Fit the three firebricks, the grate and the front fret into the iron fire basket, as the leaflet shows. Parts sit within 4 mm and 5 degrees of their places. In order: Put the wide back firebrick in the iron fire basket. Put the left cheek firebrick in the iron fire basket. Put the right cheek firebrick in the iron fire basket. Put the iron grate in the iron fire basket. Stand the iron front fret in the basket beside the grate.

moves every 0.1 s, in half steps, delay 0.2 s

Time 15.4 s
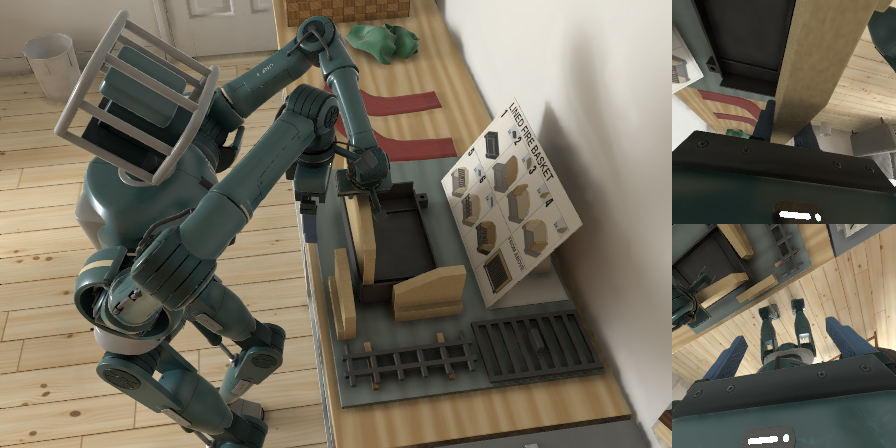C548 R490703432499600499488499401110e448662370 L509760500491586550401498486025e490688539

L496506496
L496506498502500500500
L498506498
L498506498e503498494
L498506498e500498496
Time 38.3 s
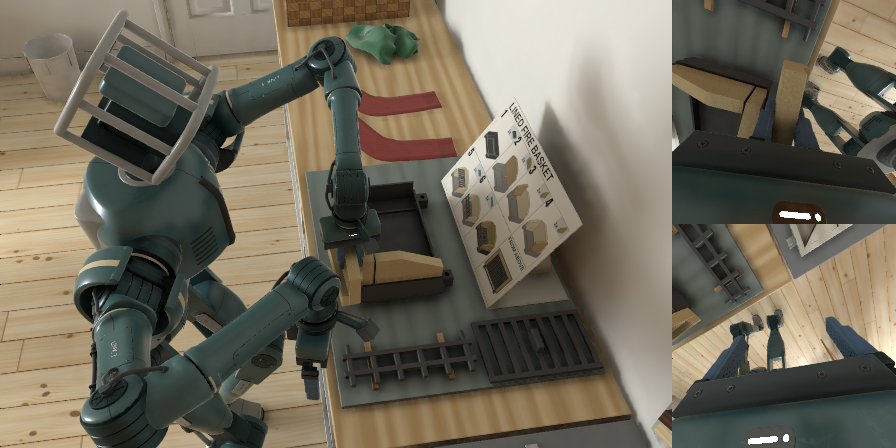C548 R491743383500600498488498401110e434690334 L504759453500600499403499477025e495690527

L522406551500472500500e467464539
L532436574500460500500e468478555
L540468593502448500500e470494567
L542488604502444502500e472506569
L544496606502442500500e470510569
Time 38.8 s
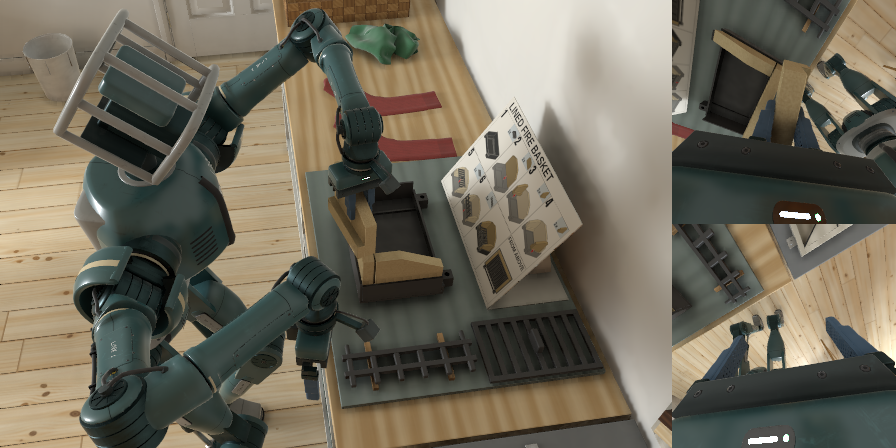C548 R491743383500600498488498401110e434690334 L509735466500600499410499456025e487682538

L542500606502442500500e471514563
L542498606502442500500e469514557
L542498604502444500500e472516549
L542498606502442500500e475516543
L544498606502442500500e475516539
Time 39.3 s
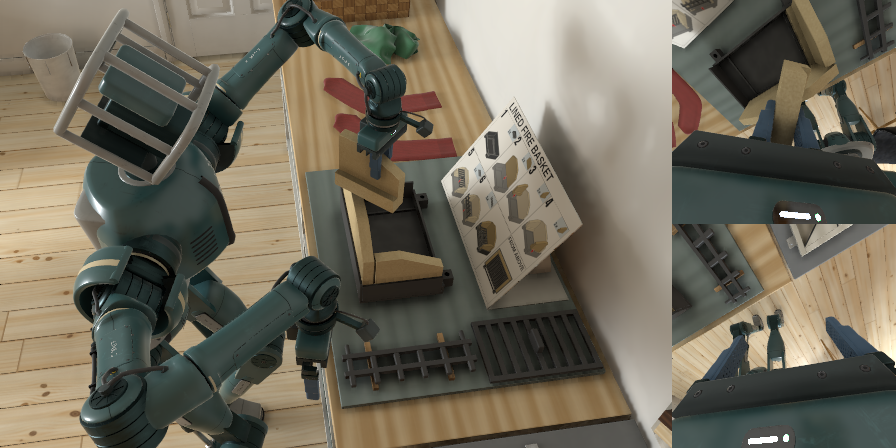C548 R491743383500600498488498401110e434690334 L521734494499600499445499416025e479685555

L542502606502444500500e480516532
L541512601502446500500e485520528
L538528593502448500500e489522525
L525562563500464500500e498528520
L512592534500482500500e500534518
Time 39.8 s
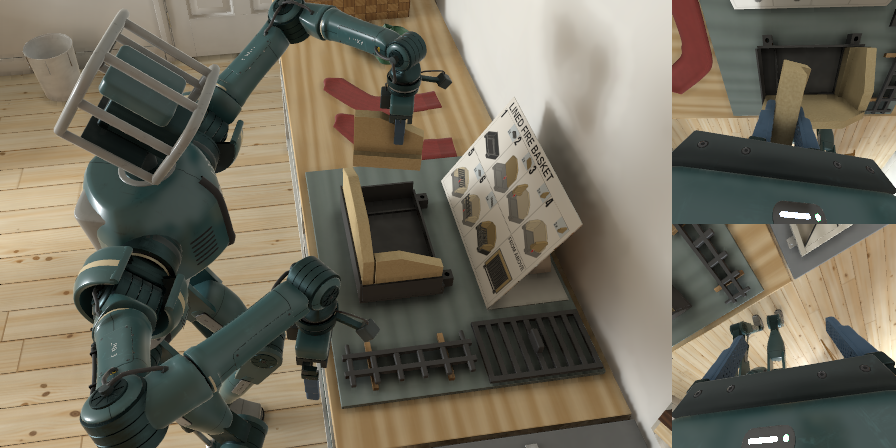C548 R491743383500600498488498401110e434690334 L532735521499600499495499400025e473690566

L505610513e508546517
L502610504500498500500e513552514
L500596502500498500500
L498576502
L498554500
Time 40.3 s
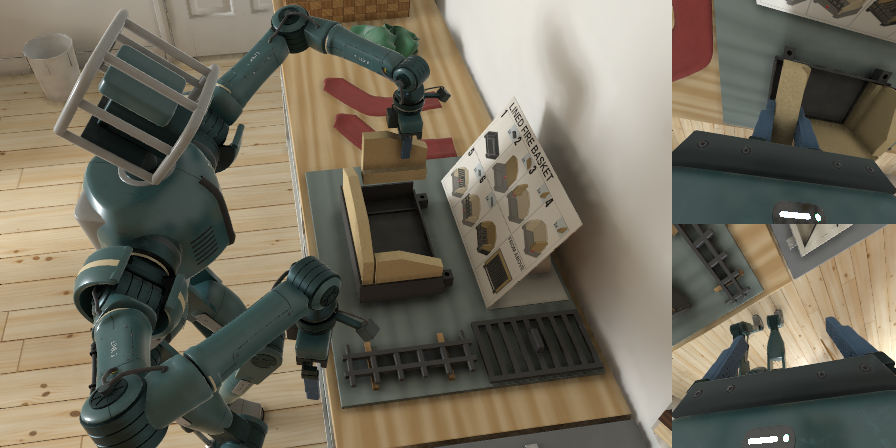C548 R491743383500600498488498401110e434690334 L536759531499600499513499401025e473700571

L498538500
L500522500
L500512500
hold
L500498498500500502500
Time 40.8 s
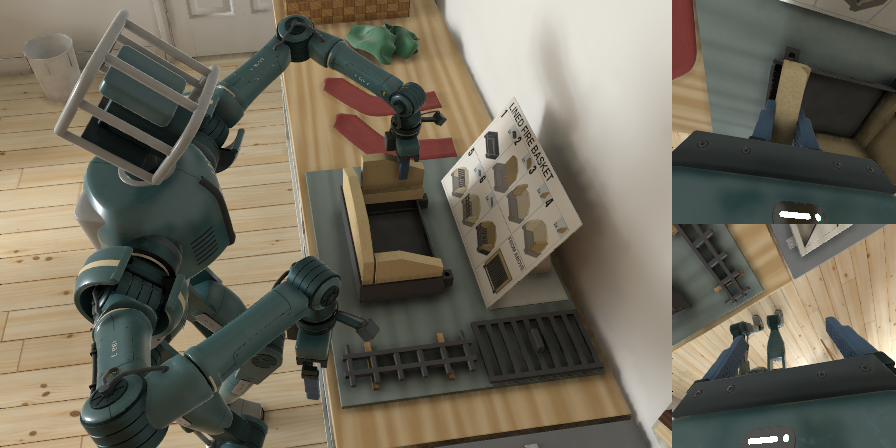C548 R491743383500600498488498401110e434690334 L536773531500600499514499401025e474706572

hold
hold
L498498500
hold
hold
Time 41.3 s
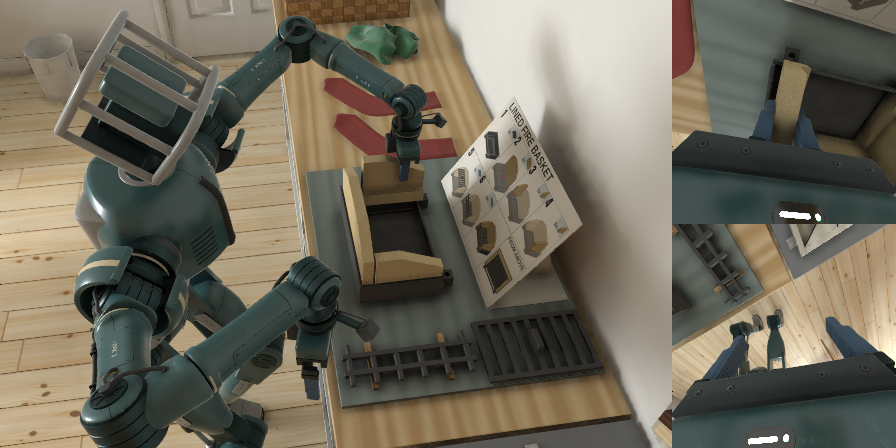C548 R491743383500600498488498401110e434690334 L536774531499600499514499401025e475706571

hold
L498498502
L494500503
L492502503
L492502503
L492502503498498500500
L492502503
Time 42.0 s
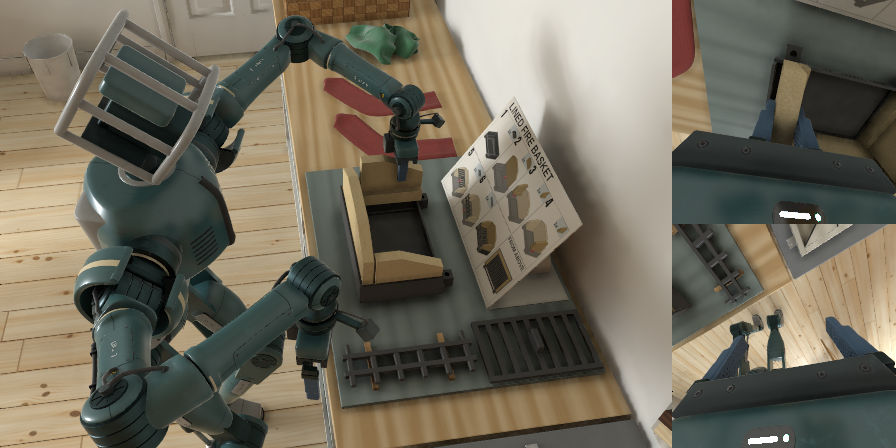C548 R491743383500600498488498401110e434690334 L535775532499600499514499401025e474706572

L490502503
L492502501e495512507
L494502501e495514507
L494504503
L496504502
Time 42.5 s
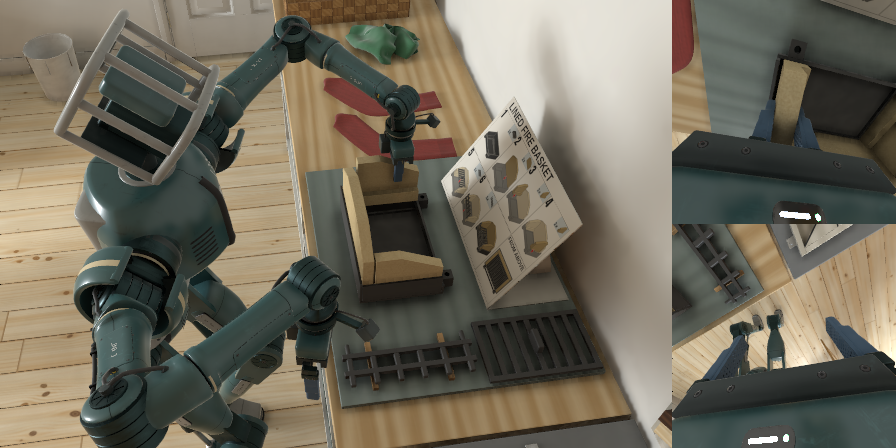C548 R491743383500600498488498401110e434690334 L533776532500600498515499401025e472708574

L496504502
L498504502
L498506502
L500508504
L500510504
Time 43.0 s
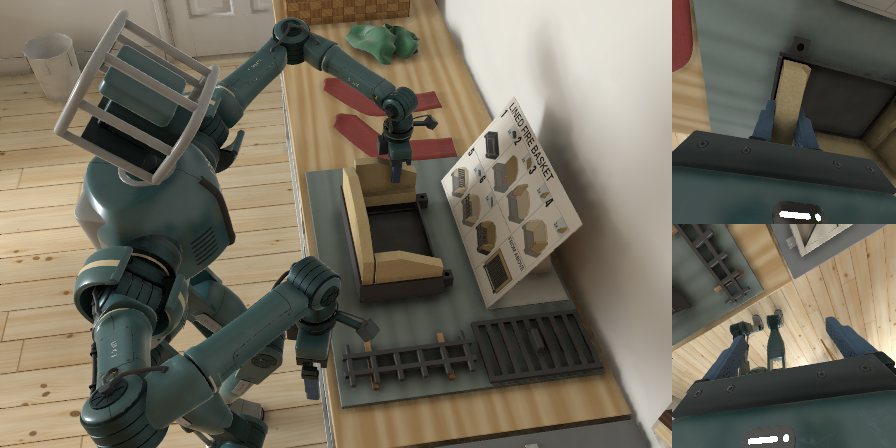C548 R491743383500600498488498401110e434690334 L532778533499600499515499401025e471710575

L500508502
L500508502
L500508502
L500510502
L500510500
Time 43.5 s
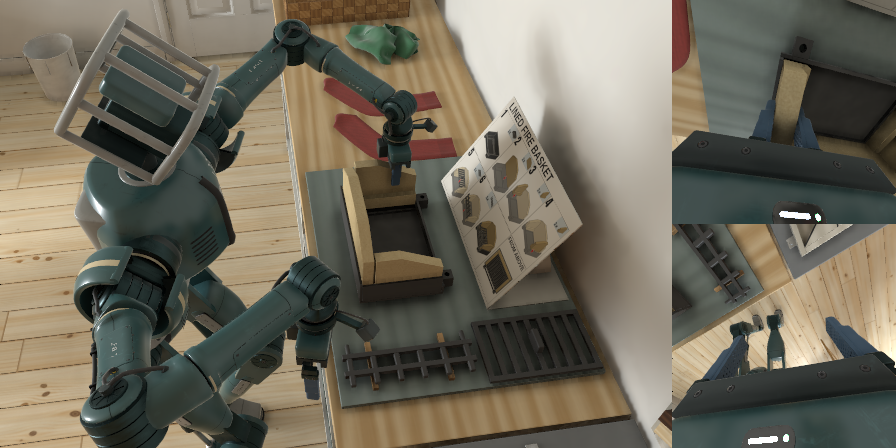C548 R491743383500600498488498401110e434690334 L532780534499600498515499401025e471711575

L500510500
L500508500
L498508500
L498508500
L498508500
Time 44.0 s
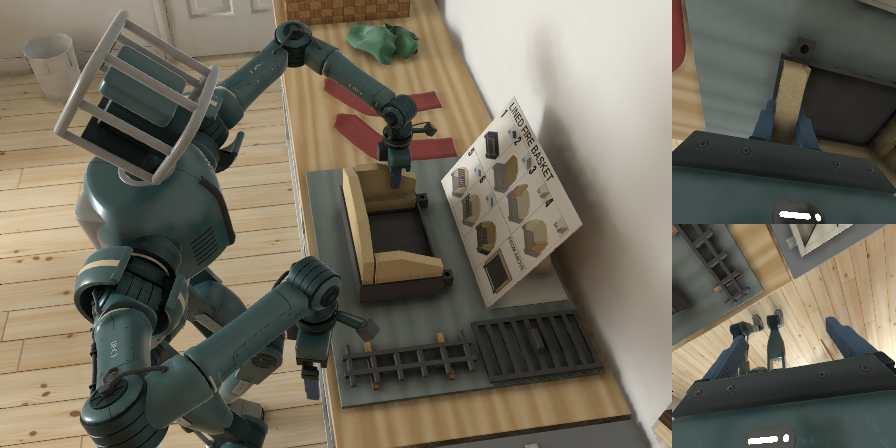C548 R491743383500600498488498401110e434690334 L532784534499600498515498401025e472712575

L500508500
L500498500
hold
hold
hold
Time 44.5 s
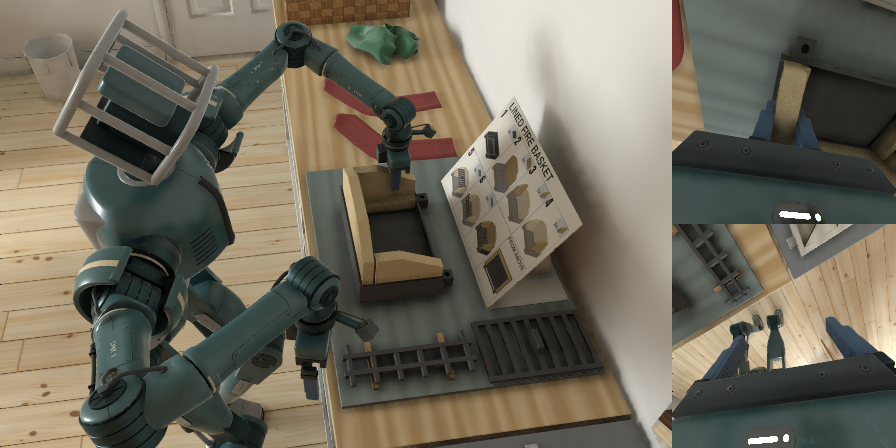C548 R490743383500600498488498401110e434690334 L532785534500600499515499401025e472712575

hold
hold
L500500500500500500521
hold
hold
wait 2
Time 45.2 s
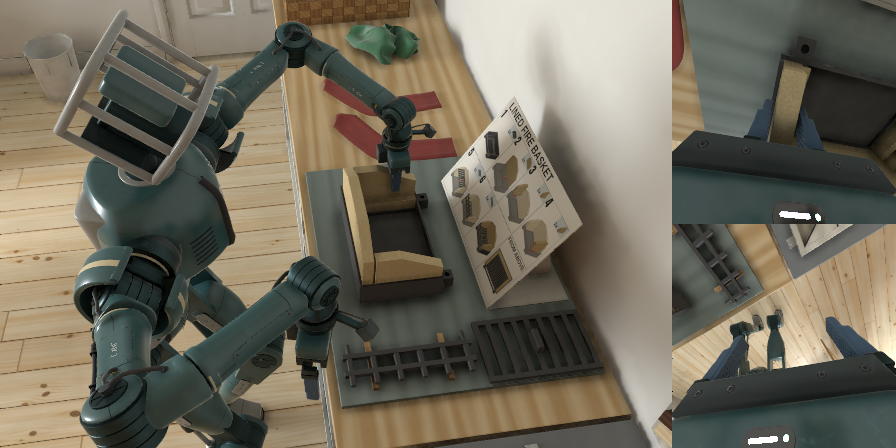C548 R491743383500600498488498401110e434690334 L532784534500600499515499401036e472712575

hold
L500498500
L500492500
L500480500
L498462498
L494444495
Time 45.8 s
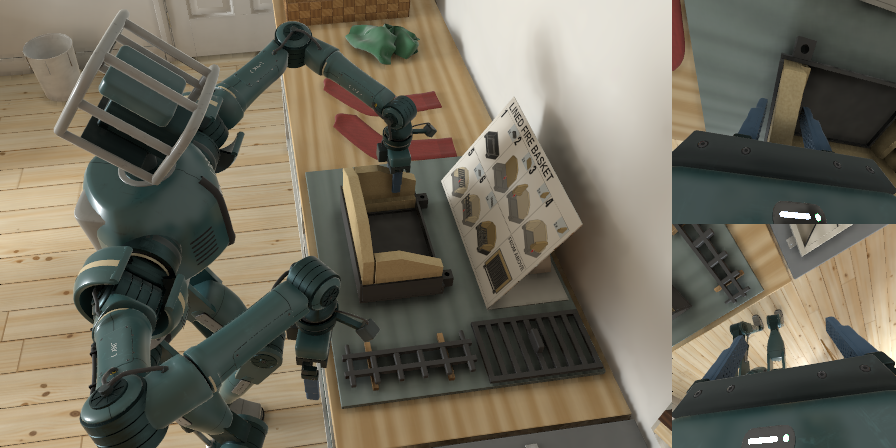C548 R491743383500600498488498401110e434690334 L532783534500600499515499401046e472712575

L487428488
L476420479
L464420466
L451428456
L445436451e488472501
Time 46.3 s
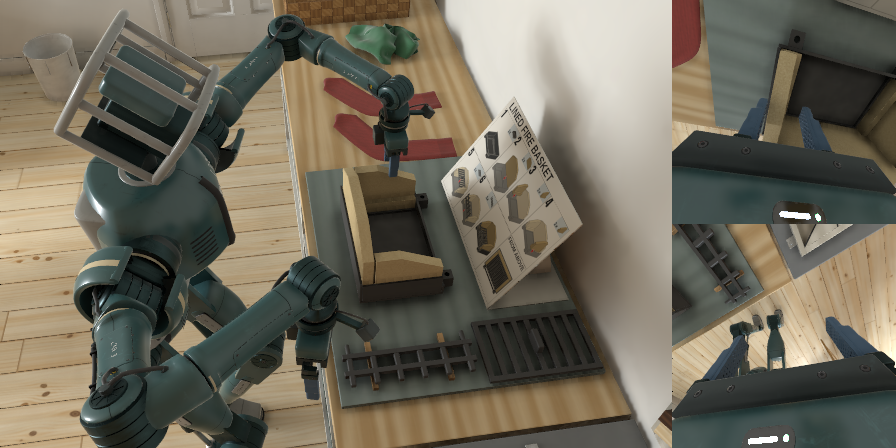C548 R491743383500600498488498401110e434690334 L528766530500600499515499401046e469708576

L443438449
L443442451
L447444454
L456454461
L465464470
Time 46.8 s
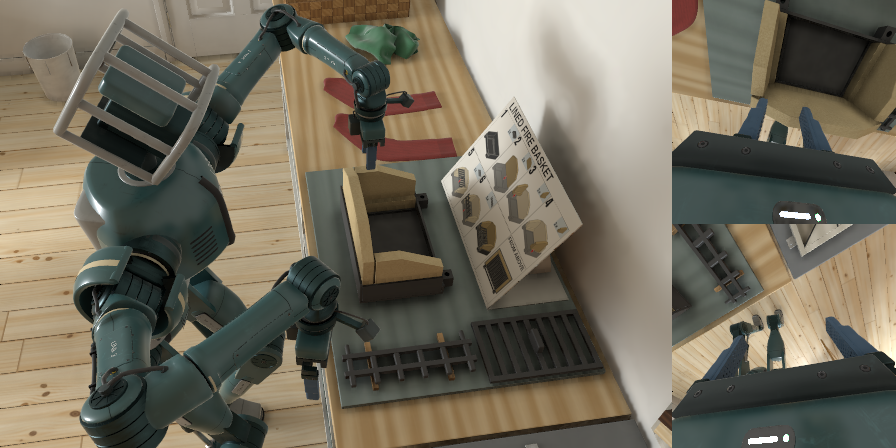C548 R491743383500600498488498401110e434690334 L514749518500600499514499401046e466701576

L476476479
L483484486
L491490491
L496496498498498500500
L500500500
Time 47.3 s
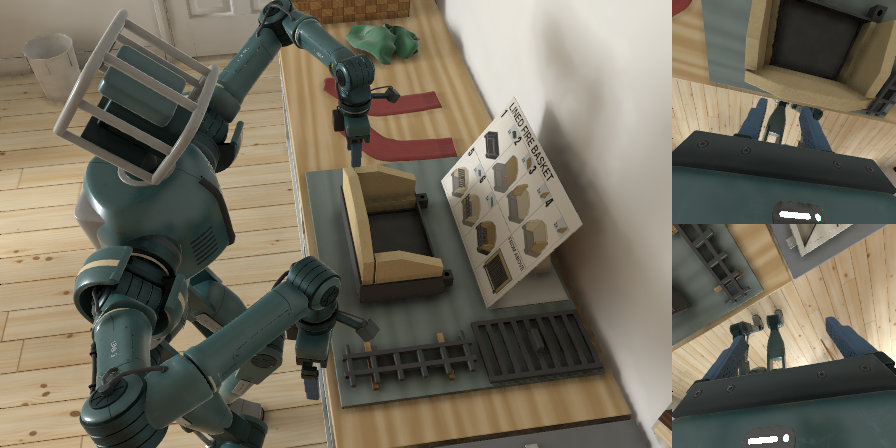C548 R491743383500600498488498401110e434690334 L506742511500600499514499401046e466697574

L502500500500500500500
L502500500
hold
B500499503
B499497510
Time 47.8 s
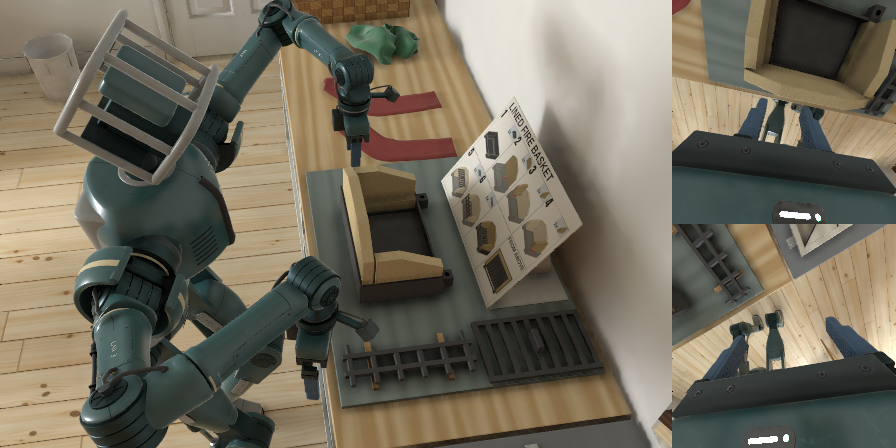C548 R491743383500600498488498401110e434690334 L506742511500600499515499401046e466697574

B498493520
B498490529
B498487538
B497484547
B496482555
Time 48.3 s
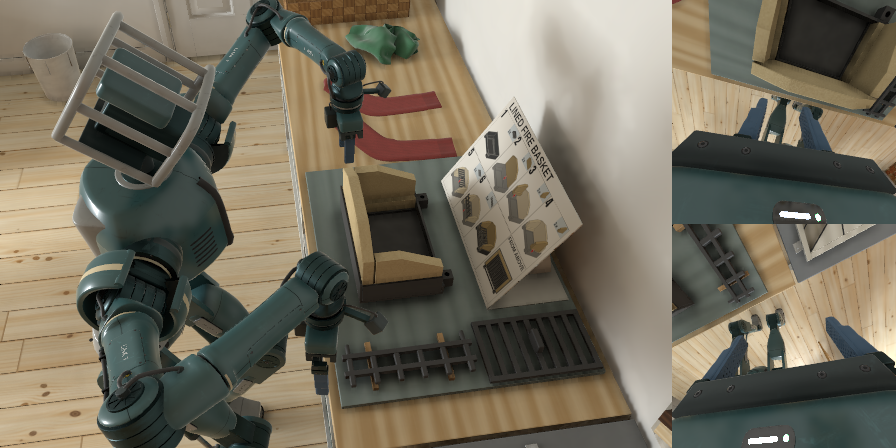C548 R494743386500600498494498400110e440690333 L501742515500600499521499402046e459697575

B496479561
B496477567
B496475573
B496474576
B496473580
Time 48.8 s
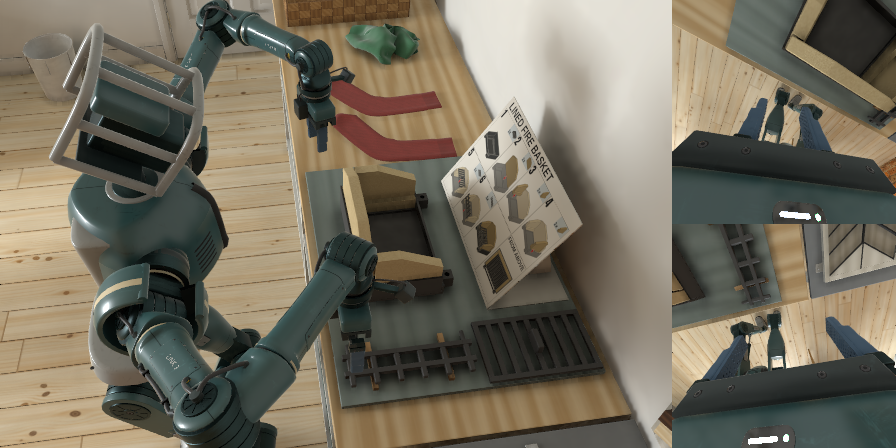C548 R505743396500600498516498401110e463690333 L484742524500600499542499409046e431697574

B496472583
B496472583
B495472583
B495472582
B496473579
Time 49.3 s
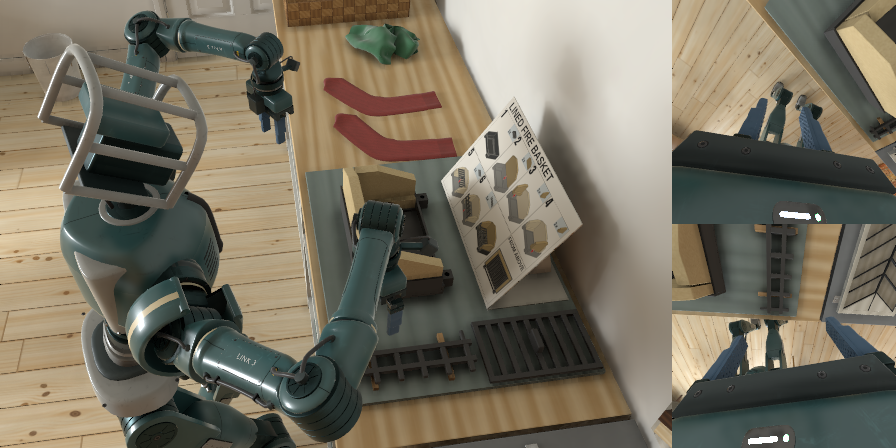C548 R517743414501600498545498411110e494690341 L458742529501600499567499426046e394697562

B496475575
B496476571
B496478566
B496480560
B497483552
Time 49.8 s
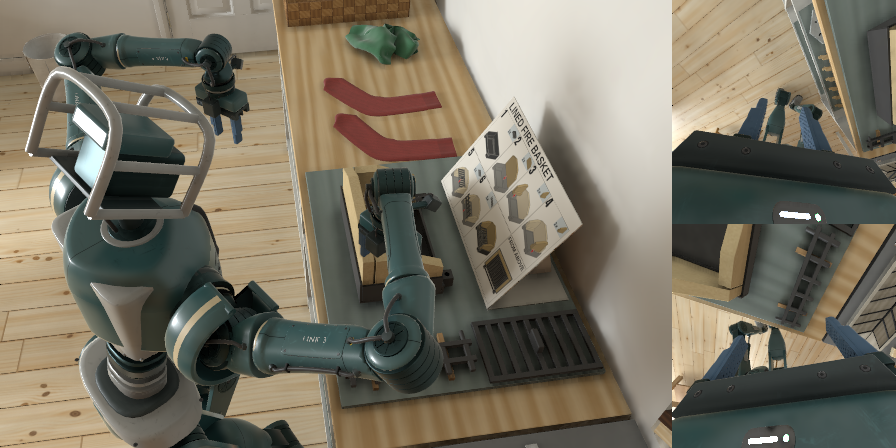C548 R521743433501600499568498427110e521690357 L433742527501600499585499448046e362697540

B497485544
B498488537
B498491528
B499494517
B499497508
